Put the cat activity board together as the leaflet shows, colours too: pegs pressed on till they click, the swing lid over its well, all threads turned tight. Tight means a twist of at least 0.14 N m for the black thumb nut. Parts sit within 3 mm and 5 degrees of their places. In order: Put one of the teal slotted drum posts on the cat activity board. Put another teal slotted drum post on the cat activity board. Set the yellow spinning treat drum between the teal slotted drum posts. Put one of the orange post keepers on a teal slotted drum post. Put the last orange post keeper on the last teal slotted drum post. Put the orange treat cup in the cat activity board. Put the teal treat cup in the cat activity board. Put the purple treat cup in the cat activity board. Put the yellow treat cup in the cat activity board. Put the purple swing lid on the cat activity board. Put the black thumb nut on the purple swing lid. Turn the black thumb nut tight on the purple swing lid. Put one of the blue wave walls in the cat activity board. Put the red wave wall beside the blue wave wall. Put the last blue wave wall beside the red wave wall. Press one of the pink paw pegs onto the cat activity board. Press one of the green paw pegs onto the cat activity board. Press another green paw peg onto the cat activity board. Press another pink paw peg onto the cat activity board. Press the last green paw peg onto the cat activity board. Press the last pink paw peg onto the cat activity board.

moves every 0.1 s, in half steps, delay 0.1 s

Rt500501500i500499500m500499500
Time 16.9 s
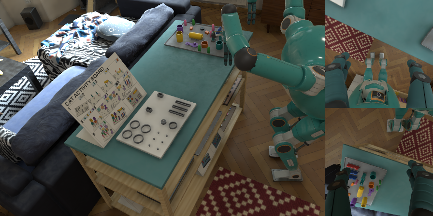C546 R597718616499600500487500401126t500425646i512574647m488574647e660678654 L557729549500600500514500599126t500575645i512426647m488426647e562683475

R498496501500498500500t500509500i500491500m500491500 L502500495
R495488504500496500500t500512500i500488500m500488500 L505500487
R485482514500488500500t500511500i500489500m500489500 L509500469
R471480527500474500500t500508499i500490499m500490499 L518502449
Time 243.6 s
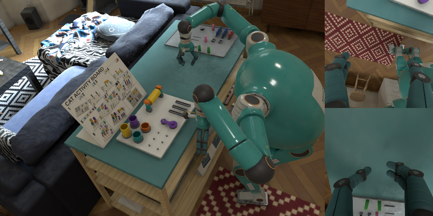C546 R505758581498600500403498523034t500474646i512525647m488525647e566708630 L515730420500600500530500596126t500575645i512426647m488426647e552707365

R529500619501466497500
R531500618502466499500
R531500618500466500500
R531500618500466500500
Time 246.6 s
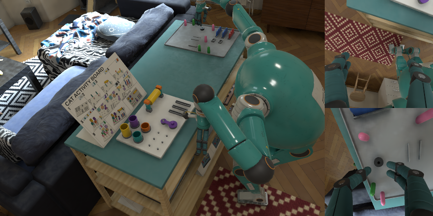C546 R535767696499600500435500424034t500474646i512525647m488525647e577714634 L515730420500600500530500596126t500575645i512426647m488426647e552707365

R503542501
R500538500
R500528500
R500518500
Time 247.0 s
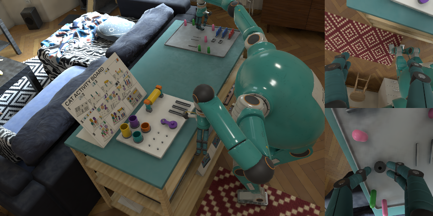C546 R535775696499600501435500424034t500474646i512525647m488525647e580717635 L515730420500600500530500596126t500575645i512426647m488426647e552707365

hold
R500504500
hold
hold
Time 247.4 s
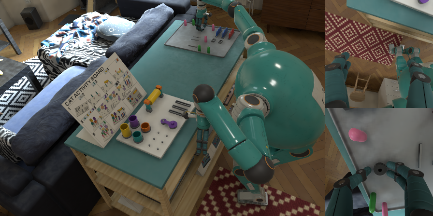C546 R535777696499600501435500424034t500474646i512525647m488525647e580718635 L515730420500600500530500596126t500575645i512426647m488426647e552707365

hold
R500500500
R500502500
hold
R500504500
hold
R500504500
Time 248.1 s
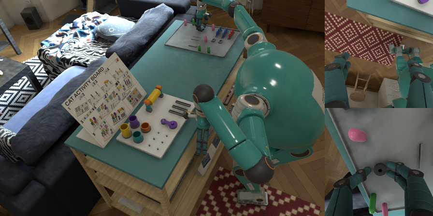C546 R535777696499600501435500424034t500474646i512525647m488525647e581718635 L515730420500600500530500596126t500575645i512426647m488426647e552707365

R500500500
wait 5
R498498501499498498500t500505500i500495500m500494500
hold
R497498499t500505500i500495500m500494500
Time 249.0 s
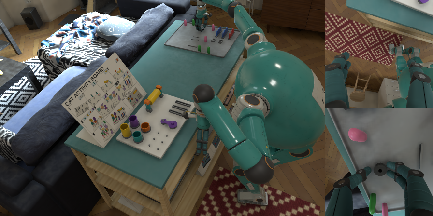C546 R535777696500600501435500424030t500476646i512523647m488523647e579718635 L515730420500600500530500596126t500575645i512426647m488426647e552707365

Rt500505500i500495500m500494500
Rt500505500i500495500m500494500
Rt500505500i500495500m500494500
Rt500503499i500498499m500497499
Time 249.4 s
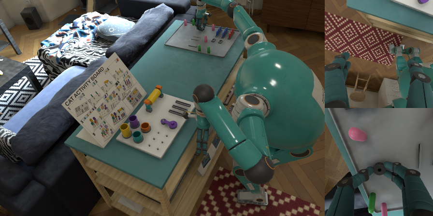C546 R535777696500600501435500424021t500480646i512519647m488518647e579718635 L515730420500600500530500596126t500575645i512426647m488426647e552707365

R500500500t500510495i500493497m500492496
R500494500t500517492i500487495m500487494
R502484499t500519492i500486495m500485494
R501466497501500502500i500485495
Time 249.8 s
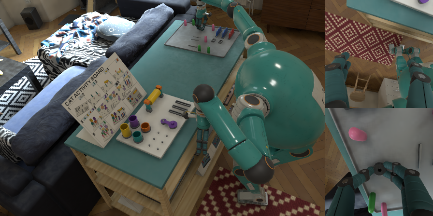C546 R535777696500600501435500424017t500482645i512518646m488515646e579718635 L515730420500600500530500596126t500575645i512426647m488426647e552707365

R498452492501498502500m500487495
R492442475500494500500i500484494m500489496
R485440452499486498500
R477448425500478500500
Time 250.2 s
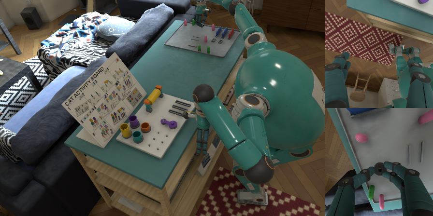C546 R534767693499600501437500422015t500484644i512518647m488513646e582714635 L515730420500600500530500596126t500575645i512426647m488426647e552707365

R468460402500472500500
R466474388500470500500
R463486382497468499500
R462494381497466499500
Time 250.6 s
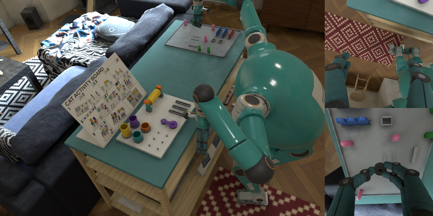C546 R528758674499600502453501412015t500484644i512518646m488513646e592708635 L515730420500600500530500596126t500575645i512426647m488426647e552707365

R460498381498466501500
R459502380498466501500
R459502380497464499500e479498499
R459500380497464499500
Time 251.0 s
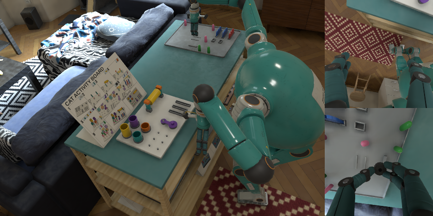C546 R519757645499600501480501402016t500483645i512518646m488514646e592707635 L515730420500600500530500596126t500575645i512426647m488426647e552707365

R460498381498466501500
R460502381498466501500
R460500381500466500500
R460500381499466498500
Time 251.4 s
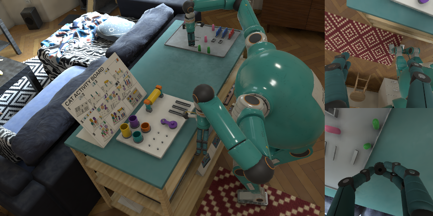C546 R511757622499600501503501400016t500483645i512518646m488515646e585708634 L515730420500600500530500596126t500575645i512426647m488426647e552707365

R461500383497466499500e423506484
R460500381498466501500e421506478
R460500381500466500500e412506469
R460502381500466500500e408508462
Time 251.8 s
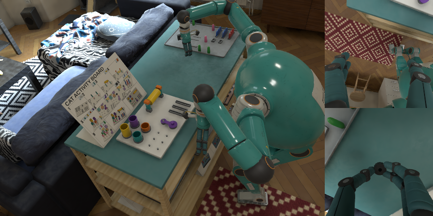C546 R502757596499600500528500404016t500483645i512518646m488515646e568710631 L515730420500600500530500596126t500575645i512426647m488426647e552707365

R460500381498466501500e408504453
R462500381498466501500
R462500381500466500500
R460500381500468500500
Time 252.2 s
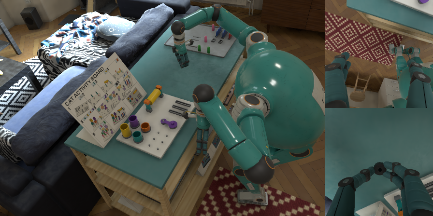C546 R494757570499600500551500414016t500483645i512518646m488515646e548712621 L515730420500600500530500596126t500575645i512426647m488426647e552707365

R460500381498468501500
R460500381498466501500e423498411
R460500381500466500500e431494404
R460500381500466500500e440494400
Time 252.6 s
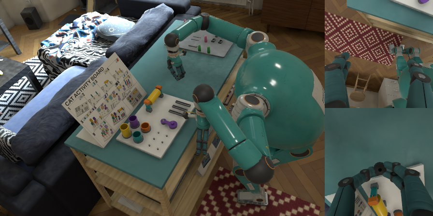C546 R484757541500600499573500432016t500483645i512518646m488515646e526712598 L515730420500600500530500596126t500575645i512426647m488426647e551707365

R462500381498466501500
R462498381498466501500
R462500381498466501500
R459500380498466501500
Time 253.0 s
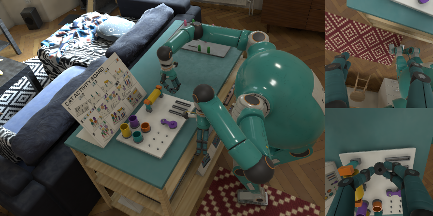C546 R476757515500600499588499453016t500483645i512518646m488515646e516712573 L515730420500600500530500596126t500575645i512426647m488426647e552707365

R461500383498466501500e484490370
R466502392499470503500i500483493
R469506408499474503500
R477516434499482503500
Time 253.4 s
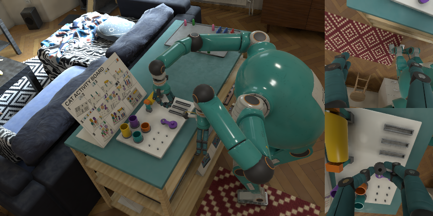C546 R469758493501600499596499473016t500483645i512518646m488515646e514711552 L515730420500600500530500596126t500575645i512426647m488426647e552707365

R485526456499488503500
R490526478
R495522494500498500500
R498512501
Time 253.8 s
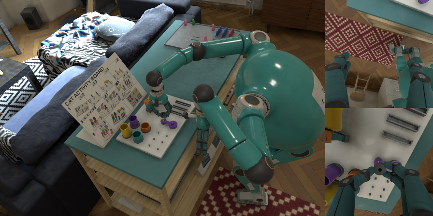C546 R465762483500600499598500482016t500483645i512518646m488515646e516713538 L515730420500600500530500596126t500575645i512426647m488426647e552707365

R500506500
hold
hold
hold
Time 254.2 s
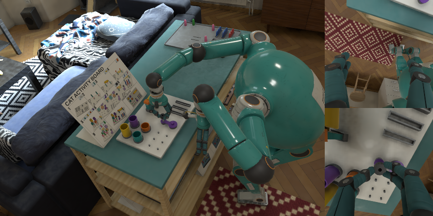C546 R465764483500600499598500483016t500483645i512518646m488515646e516714538 L515730420500600500530500596126t500575645i512426647m488426647e552707365

R500502500
R498506501
R497510499
R497510499
R499510498
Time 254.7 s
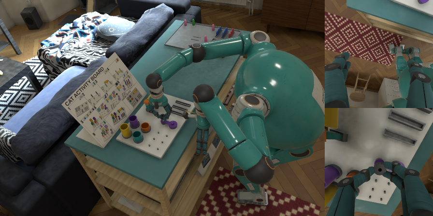C546 R465765483500600499598499483016t500483645i512518646m488515646e516715537 L515730420500600500530500596126t500575645i512426647m488426647e552707365

R500512500
R500512500
R498512501
R500510500
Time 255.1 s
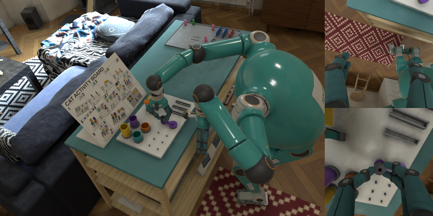C546 R465767482500600499598500483016t500483645i512518646m488515646e515716537 L515730420500600500530500596126t500575645i512426647m488426647e552707365

hold
hold
R498502501500546500500
R498502501500592500500e499498503
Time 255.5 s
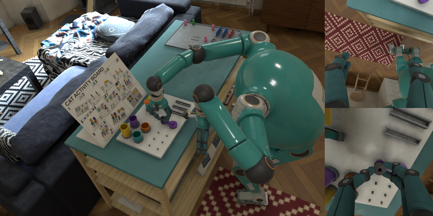C546 R465768482500600499598500483016t500483645i512518646m488514646e515717538 L515730420500600500530500596126t500575645i512426647m488426647e552707365

R499502503502610499500
R499502503502612499500
R500502500502612499500e501498502
R500502500500612500500 Le502498499
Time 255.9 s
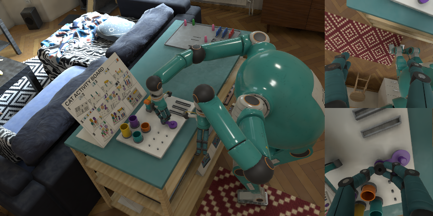C546 R465768483501600499561499421016t500483645i512518646m488514646e515717538 L515730420500600500530500596126t500575645i512426647m488426647e551708365

R500502500500612500500
R500502500500612500500
R500502500502612499500
R500502500501612497500m500490496
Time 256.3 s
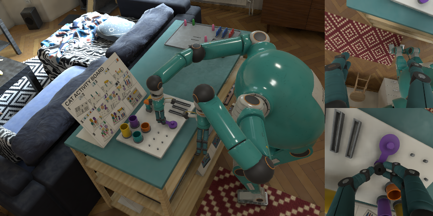C546 R465769483500600499483499401016t500483645i512517646m488514646e515716539 L515730420500600500530500596126t500575645i512426647m488426647e551707365

R499502498500612500500e499498503
R499502498500612500500
R499502498500612500500
R499502498500612500500e499498503
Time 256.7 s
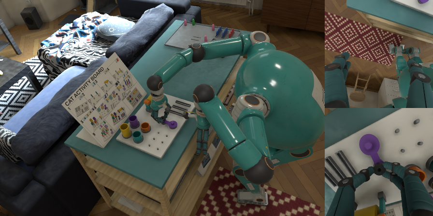C546 R466769483500600499411500455016t500482645i512517646m488514646e515716540 L515730420500600500530500596126t500575645i512426647m488426647e551708365

R499502498500612500500
R498502496500612500500
R498502496499612498500i500485494m500491497e501492497
R498502496499612498500
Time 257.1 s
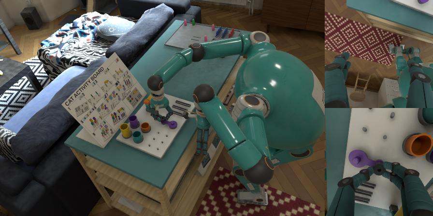C546 R466769483500600498406500535016t500482645i512516646m488514646e515715540 L515730420500600500530500596126t500575645i512426647m488426647e551708365

R496502497502612499500
R496502497502612499500
R496502497500612500500
R496502497500612500500e501492497
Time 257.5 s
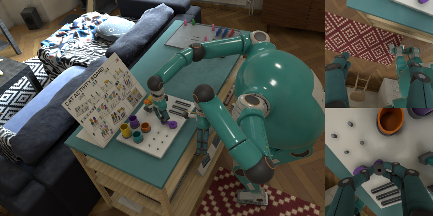C546 R466769483500600499453501588016t500482645i512517646m488514646e515715539 L515730420500600500530500596126t500575645i512426647m488426647e552707365

R495502498502612499500
R495502498502606499500
R496502500500566500500
R496502500500524500500
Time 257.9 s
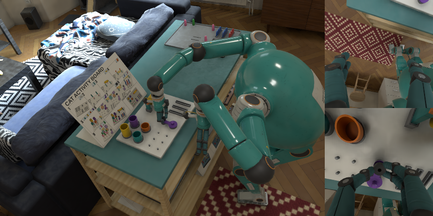C546 R466769482500600499531501595016t500483645i512517646m488514646e515714538 L515730420500600500530500596126t500575645i512426647m488426647e552707365

hold
hold
R500500500500500500500
hold
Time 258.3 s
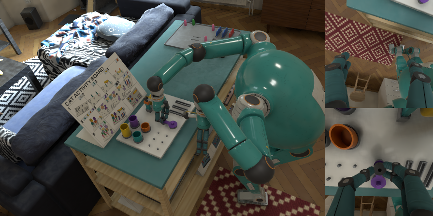C546 R466769482501600499541501591016t500483645i512517646m488515646e516714538 L515730420500600500530500596126t500575645i512426647m488426647e552707365

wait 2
R498502501t500515494i500486495m500491498
Rt500506498i500494498m500496499
Rt500499500i500501500m500501500
R496502502499490503500t500498500i500502500m500502500
R498502501499452503500t500497500i500503500m500503500
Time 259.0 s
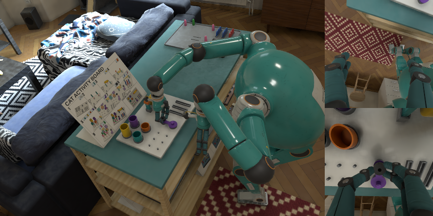C546 R466769482501600499541501591018t500482645i512518646m488515646e516714538 L515730420500600500530500596126t500575645i512426647m488426647e552707365

R498502501500412500500t500497500i500503500m500504500
R498502501500392500500
R498500501498386501500m500503500e499498503
R499500503498386501500i500499500
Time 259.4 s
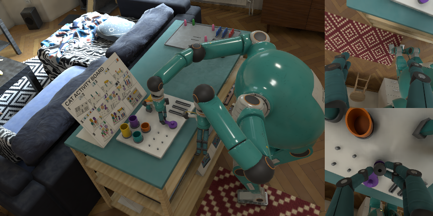C546 R466769482500600499488501599024t500479645i512521646m488518646e515715538 L515730420500600500530500596126t500575645i512426647m488426647e552707365

R501498502500388500500m500501500
R501500502500388500500i500499500m500502500
R500498500500388500500t500499500
R500500500500388500500i500501500e502496499
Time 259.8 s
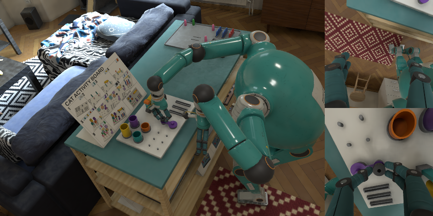C546 R466769483500600499418501558026t500478645i512521646m488520646e515715539 L515730420500600500530500596126t500575645i512426647m488426647e552707365

R500500500500388500500t500499500
R499498503500386500500
R501500502499386498500
R500500500499388498500i500501500m500501500
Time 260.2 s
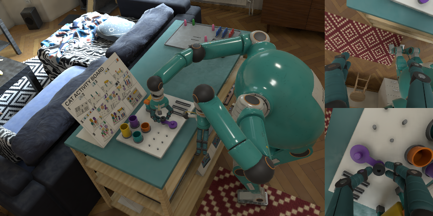C546 R466768483500600500402500478028t500477645i512522646m488522646e515715539 L515730420500600500530500596126t500575645i512426647m488426647e552707365

R498500501500388500500e502496499
R498500501500388500500
R498500501499388498500
R500502500499388498500
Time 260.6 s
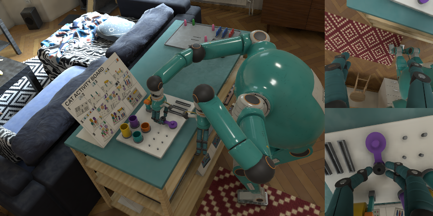C546 R465768483500600500451500413029t500477645i512522646m488523646e515715538 L515730420500600500530500596126t500575645i512426647m488426647e552707365

R497500499498388501500
R497498499498386501500e499494498
R497500499500386500500
R497500499500388500500
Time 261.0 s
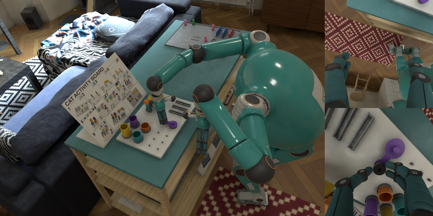C546 R465769483500600500532500405029t500477645i512522646m488523646e515716538 L515730420500600500530500596126t500575645i512426647m488426647e552707365

R502502499499388498500
R500500500499388498500
R499498498500388500500
R499500498500388500500e501492497
